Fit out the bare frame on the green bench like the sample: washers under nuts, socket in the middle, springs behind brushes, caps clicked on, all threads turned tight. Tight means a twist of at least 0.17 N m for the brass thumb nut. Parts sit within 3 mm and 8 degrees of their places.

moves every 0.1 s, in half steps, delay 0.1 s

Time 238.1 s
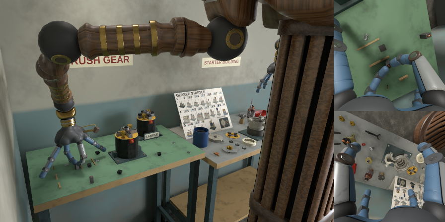C518 R677578618500600500402500483195t500390679i609500679m500609679r391500679e737546541 L409638472515598488578481441010t500515663i646500658m500485663r354500657e436507405

L501500498t500495500m500506499
Lt500498498i499500501m500504497r501500501
Lt500497496i495500504m500506494r505500504
Li493500506r507500506
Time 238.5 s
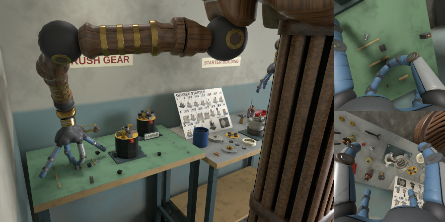C518 R677579618500600500402500483195t500390679i609500679m500609679r391500679e737546541 L409637472515598488578481441005t500512664i646500658m500487665r354500657e436506405

Li492500506m500506495r508500506
Li492500506r508500506
Lt500497498i492500506r508500506
Li492500505r508500505
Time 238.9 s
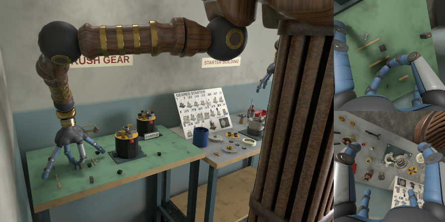C518 R677579618500600500402500483195t500390679i609500679m500609679r391500679e737546541 L409638472515598488578481441006t500513663i637500665m500487663r363500664e436507405

L501498498i492500505r508500505
L501490498i493500504r508500505
L501480498i493500504r508500505
L500460500i493500504r507500504
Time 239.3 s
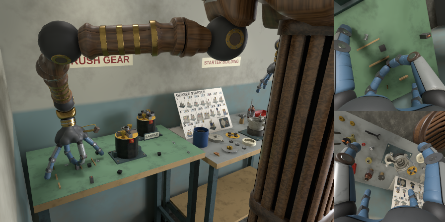C518 R677579618500600500402500483195t500390679i609500679m500609679r391500679e737546541 L409637472515598488578481441006t500513663i628500671m500488663r372500671e436506405

L502440501
L506414502500504500500e502440494
L514398507500510500500e505424493
L528392519500514500500e506426499
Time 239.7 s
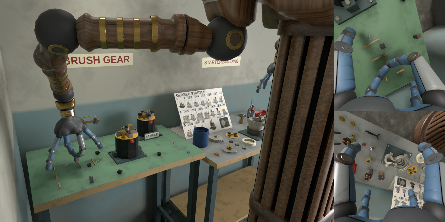C518 R677579618500600500402500483195t500390679i609500679m500609679r391500679e737546541 L410625472515598488577481440006t500513663i621500675m500488663r378500674e437497402

L542398531500516500500e507432505
L557414541500516500500e505442518
L569426552499518497500e502452528
L580444560499518497500e499464540
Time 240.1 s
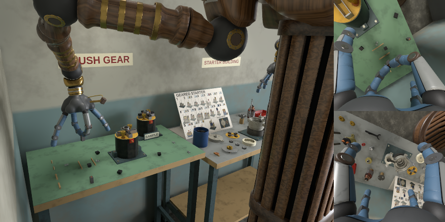C518 R677579618500600500402500483195t500390679i609500679m500609679r391500679e737546541 L418603478512598487570482431006t500513663i621500675m500488663r379500674e439481402

L587460564499518497500e497474551
L590478566499518497500e494488559
L590490566498516499500e492498565
L582504561500512500500e492508565
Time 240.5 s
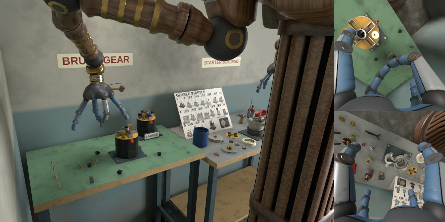C518 R677579618500600500402500483195t500390679i609500679m500609679r391500679e737546541 L436594492511598485560481422006t500513663i621500675m500488663r379500674e438475412

L569514552501510498500e493516560
L546520532e495516543
L523520516e496516524
L509516504
